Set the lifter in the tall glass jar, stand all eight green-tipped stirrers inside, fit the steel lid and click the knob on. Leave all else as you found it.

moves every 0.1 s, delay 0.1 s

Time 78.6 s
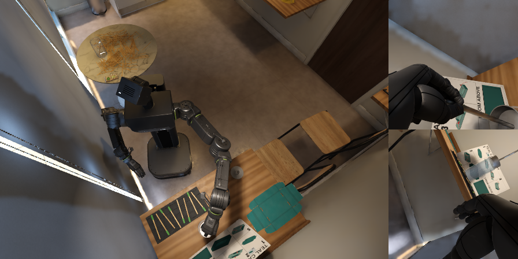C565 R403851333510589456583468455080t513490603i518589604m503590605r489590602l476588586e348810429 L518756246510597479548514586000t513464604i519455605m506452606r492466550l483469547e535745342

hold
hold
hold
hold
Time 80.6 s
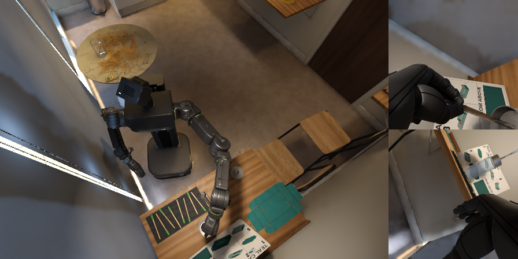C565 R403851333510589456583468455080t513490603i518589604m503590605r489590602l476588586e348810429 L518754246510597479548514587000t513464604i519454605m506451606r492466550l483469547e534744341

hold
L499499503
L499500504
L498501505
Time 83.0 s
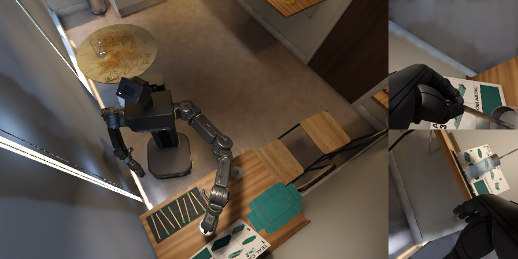C565 R403851333510589456583468455080t513490603i518589604m503590605r489590602l476588586e348810429 L517756249510597479548514586000t513464604i519454605m506451606r492466550l483469547e538746344

L499505502
L499505502
L499504502
hold
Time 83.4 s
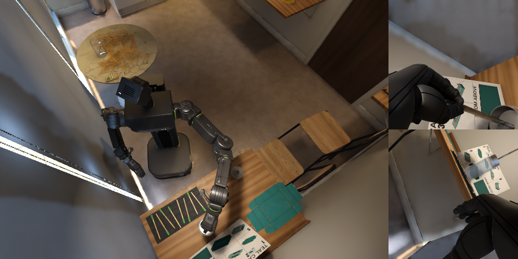C565 R403851333510589456583468455080t513490603i518589604m503590605r489590602l476588586e348810429 L517758249510597479548514587000t513464604i519454605m506451606r492466550l483469547e539748344

L500501502
hold
hold
hold
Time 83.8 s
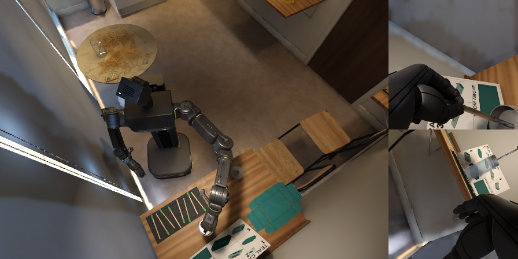C565 R403851333510589456583468455080t513490603i518589604m503590605r489590602l476588586e348810429 L517759249510597479548514587000t513464604i519454605m506451606r492466550l483469547e539748344

L499505501
L499513501
L500522501
L500529500500501500500
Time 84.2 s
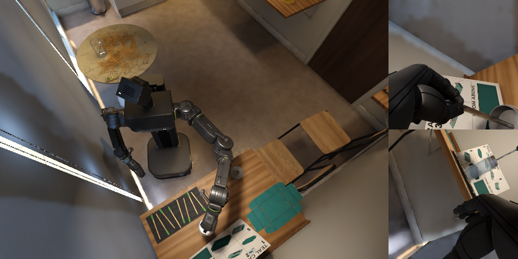C565 R403851333510589456583468455080t513490603i518589604m503590605r489590602l476588586e348810429 L517761249510597479548514587000t513464604i519454605m506451606r492466550l483469547e539749345

L501536499501501500500
L501540498
L502542498501501500500
L502541498501501500500e501518501
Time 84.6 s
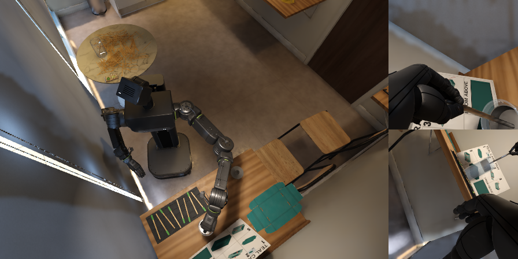C565 R403851333510589456583468455080t513490603i518589604m503590605r489590602l476588586e348810429 L518774248510597480549513586000t513464604i519454605m506451606r492466550l483469547e541756346

L502539498e501515502
L501536498501500501500
L501533499
L500530500501501500500
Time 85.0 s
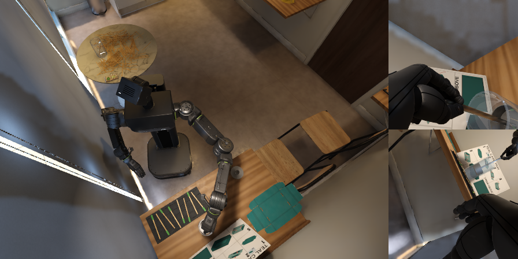C565 R403851333510589456583468455080t513490603i518589604m503590605r489590602l476588586e348810429 L518785247509598481549512586000t513464604i519454605m506451606r492466550l483469547e541760346

L500526500
L500523500
L500519501500500500500
L500517501
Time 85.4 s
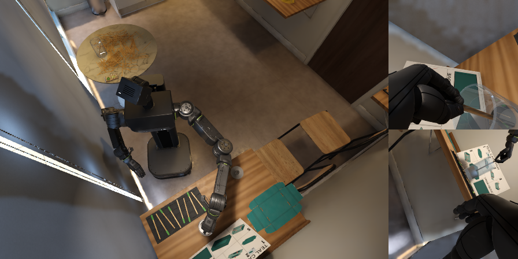C565 R403851333510589456583468455080t513490603i518589604m503590605r489590602l476588586e348810429 L518794247509598481550511586000t513464604i519454605m506451606r492466550l483469547e541764346

L500513501
L500510501
hold
hold
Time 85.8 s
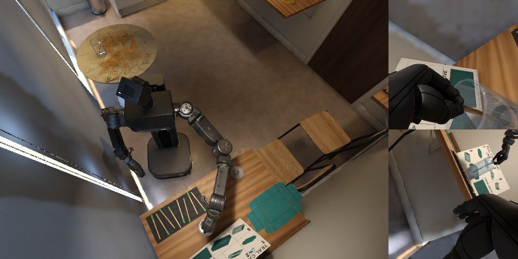C565 R403851333510589456583468455080t513490603i518589604m503590605r489590602l476588586e348810429 L519798247509598481550512586000t513464604i519454605m506451606r492466550l483469547e541766347

hold
L500500501t500498499m500502499
Lt500499500m500501500
Lt500501500i500499500m500499500
Lt500501500i500498500m500498500
Lt500502500i500497500m500498500
Lt500503500i500497500m500497500
L499499501t500507500i500493500m500495500r500500501
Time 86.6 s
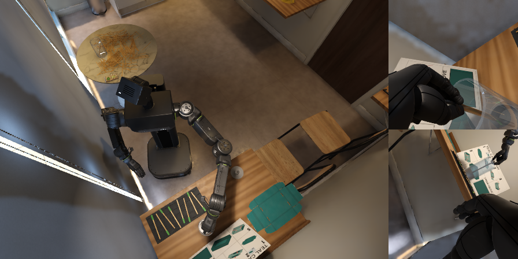C565 R403851333510589456583468455080t513490603i518589604m503590605r489590602l476588586e348810428 L519799247509598481550512586002t513466604i519453605m506450606r492466550l483469547e541767347

Lt500512500i500489500m500492499r500501503l500499502
Li500491500m499495499r500501504
Li500495500r500500504
hold
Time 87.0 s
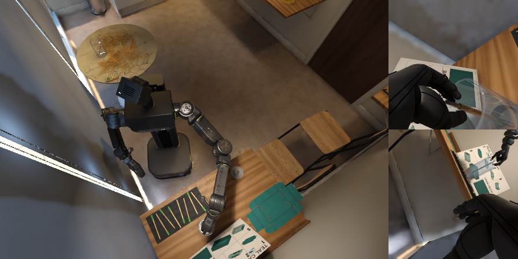C565 R403851333510589456583468455080t513490603i518589604m503590605r489590602l476588586e348810429 L518799247509598481550512586020t513476604i519443605m506443605r492466552l482468548e541767347

L500499501l500499501
L500497501r500500501
L500484501
L500469501i501500500l500500501
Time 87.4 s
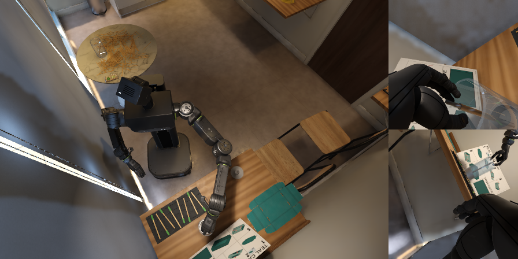C565 R403851333510589456583468455080t513490603i518589604m503590605r489590602l476588586e348810429 L518798247509598481550512586024t513478604i519442605m505443605r492466555l482467549e541767347

L499459501
L499459501
L499470501
L500483501
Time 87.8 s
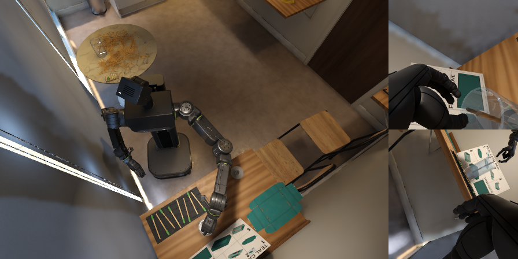C565 R403851333510589456583468455080t513490603i518589604m503590605r489590602l476588586e348810429 L518787247509598481550512586024t513478604i520442605m505443605r492466555l482468550e540762346

hold
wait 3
Lt500502501i500499501
Lt499508502i498491502m500506497
Lt500519502i497480502m499518481
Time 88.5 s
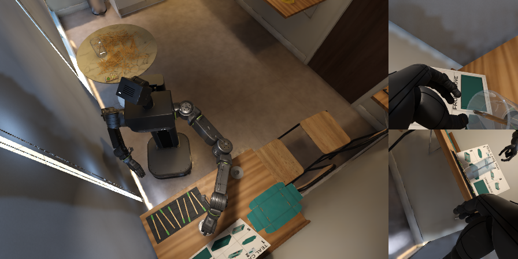C565 R403851333510589456583468455080t513490603i518589604m503590605r489590602l476588586e348810429 L519784247509598481550512586024t513479604i520442605m505443605r492466555l482468550e540761345

Lt500526499i494474498m500519468
Lt500524497i495479496m499512467
Lt500515497i498488497m501503477
Li498495498
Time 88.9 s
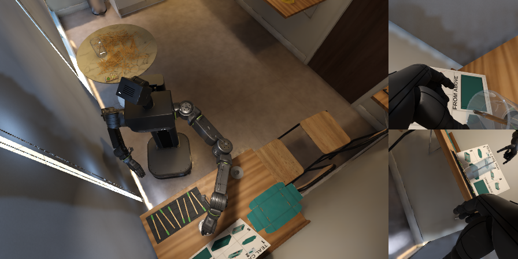C565 R403851333510589456583468455080t513490603i518589604m503590605r489590602l476588586e348810429 L519784247509598481550512586052t513504605i515416605m504463574r492466555l482468550e540761345

Li498499500m501501495
Lm500501498
L496497510t500495501i499510499
L489494526t500491500i500514495e519498518
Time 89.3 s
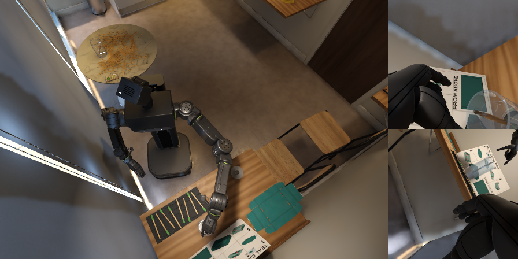C565 R403851333510589456583468455080t513490603i518589604m503590605r489590602l476588586e348810429 L519784247509598481550512586061t512510603i513411604m505463563r492466555l482468550e540761345

L483495542500501499500t500489495i500511493
L478499554500504498500t500487488i500509488
L476510559501507497500t500489487i500510491
L476522559501509496500t501489491i501511495
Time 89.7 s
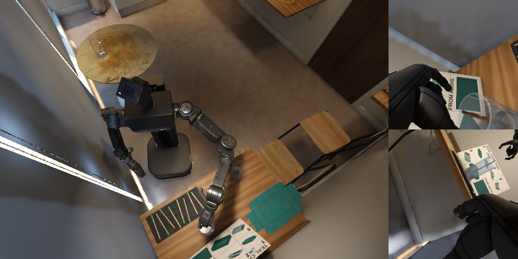C565 R403851333510589456583468455080t513490603i518589604m503590605r489590602l476588586e348810429 L514783257510598481551512585039t513497599i513427597m505464563r492466555l482468550e547761352

L477534554501510496500t501489496i501510499
L480544548501511496500t501490499i502512500
L482551542502511496500t501489500i501505500
L484556536502511496500i501505500
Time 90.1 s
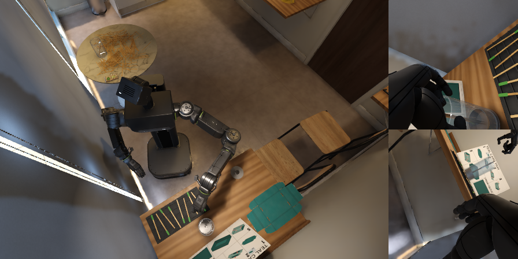C565 R403851333510589456583468455080t513490603i518589604m503590605r489590602l476588586e348810428 L507792274513597480560509580019t514484591i514441592m505464563r492466555l482468550e555764363

L486560532501511496500e507515518
L488561530501510495500t500502500
L489562528501510495500t499503498i500505498m500500498r500500499l500499499
L489561526501510496500t500500499i500501500m500499500r499500500l500499500
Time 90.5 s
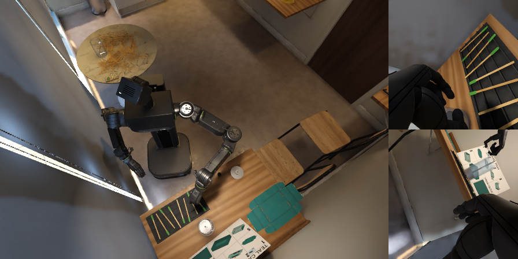C565 R403851333510589456583468455080t513490603i518589604m503590605r489590602l476588586e348810428 L503810284516596479569505572010t515477591i515445592m505464562r492466555l482468550e557770369

L490557522501509496500t500499499i500501499m500499500
L493549517500507497500t500496499i500502499m500500499r500500498l500500499
L495536511500505498500t500498500i499499500m500500501r500500501l500501500
L497521506i500501500m500501500r501500500
